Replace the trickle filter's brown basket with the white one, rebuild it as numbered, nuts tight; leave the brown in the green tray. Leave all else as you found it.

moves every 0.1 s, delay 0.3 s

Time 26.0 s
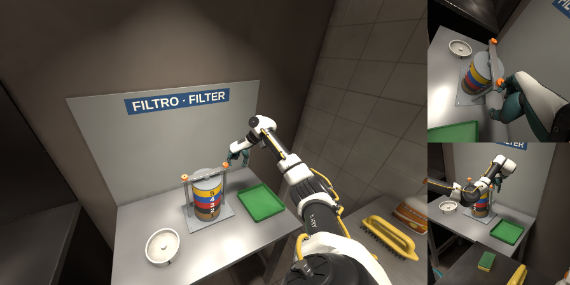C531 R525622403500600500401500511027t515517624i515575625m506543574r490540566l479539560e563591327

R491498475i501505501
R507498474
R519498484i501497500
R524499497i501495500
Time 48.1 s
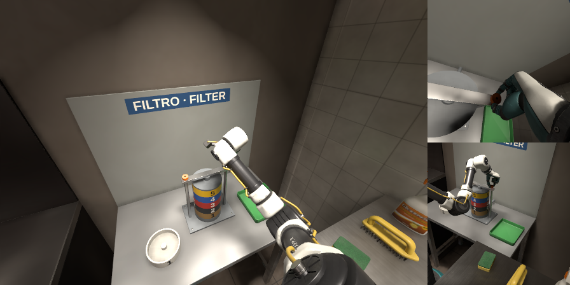C531 R514621401501600500482500598011t515529624i516564625m506545562r490543556l478542551e561609317

R499498498500461500500
R499498498500461501500
R500498498500461501500
R500498498500461500500
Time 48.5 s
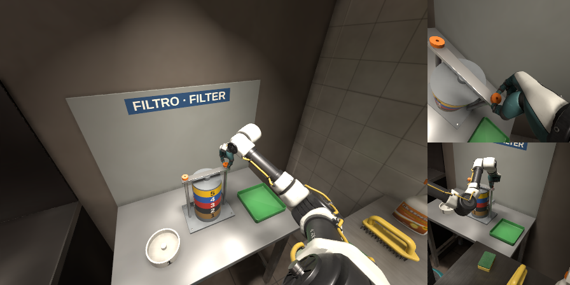C531 R514622401501600500431501572010t515530624i516565625m506545562r490543556l478542551e569598320

R501498498500460500500
R501498498500460500500
R500498498500462500500t504517495
R500497498500468499500
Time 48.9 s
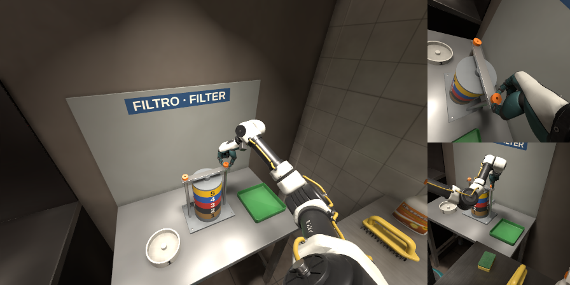C531 R514622401500600500403500523010t514530624i516565625m506545562r490543556l478542551e559596327

R500497497500477499500
R501497497500488499500
R501498497
hold
